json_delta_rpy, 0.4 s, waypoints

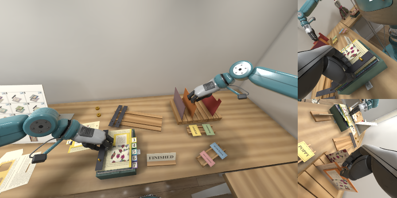R 522 -303 159, 34 -2 -94, -1 100 -2, 11, tips 15 34 125, 21 60 126, 4 60 126. L 356 158 101, 1 -3 -100, -1 100 -3, 20, tips 15 -27 124, 21 -62 126, 4 -63 126. Base. Head -7 44. Camera 156 -10 550, 72 -9 -69, -13 -99 0

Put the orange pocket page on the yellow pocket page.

{"right": {"position": {"x": 0.0, "y": 0.0, "z": 0.1}, "grip": 0.00, "thumb": {"thumb_x": 0.0, "thumb_y": 9.7, "thumb_z": -0.9}, "index": {"index_x": 0.0, "index_y": -8.1, "index_z": -1.1}, "middle": {"middle_x": 0.0, "middle_y": -5.5, "middle_z": -1.2}}, "left": {"position": {"x": 0.0, "y": 0.0, "z": 0.2}, "grip": 0.26, "thumb": {"thumb_x": -0.1, "thumb_y": 3.0, "thumb_z": 0.3}, "index": {"index_x": 0.1, "index_y": -2.7, "index_z": 0.2}, "middle": {"middle_x": 0.0, "middle_y": -2.1, "middle_z": 0.0}}, "base": {"forward": 0.1, "left": 0.0, "turn_left": 0.0}}
